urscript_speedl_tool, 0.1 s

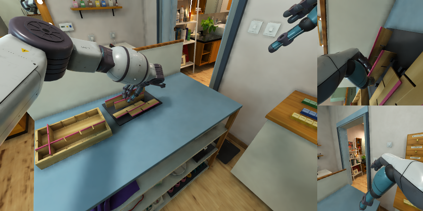R 344 71 417, -30 69 66, 57 -42 70, 119, tips 21 -14 152, 30 130 154, 6 130 155. L -187 489 670, -54 79 -29, 56 8 -82, 16, tips 21 -40 153, 30 -76 154, 6 -76 154. Base. Camera 1398, 0 63 77, 100 0 0

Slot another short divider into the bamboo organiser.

speedl(in_tool([0.000, 0.000, 0.000, 0.00, 0.00, 0.00]), a=5) # right
rq_move(0) # right
set_thumb([0.000, 0.000, 0.000]) # right
set_index([0.000, 0.000, 0.000]) # right
set_middle([0.000, 0.000, 0.000]) # right
speedl(in_tool([0.018, 0.002, 0.025, 0.00, 0.00, 0.00]), a=5) # left
rq_move(221) # left
set_thumb([0.000, 0.000, 0.000]) # left
set_index([0.000, 0.000, 0.000]) # left
set_middle([0.000, 0.000, 0.000]) # left
set_base([0.000, 0.000, 0.00])
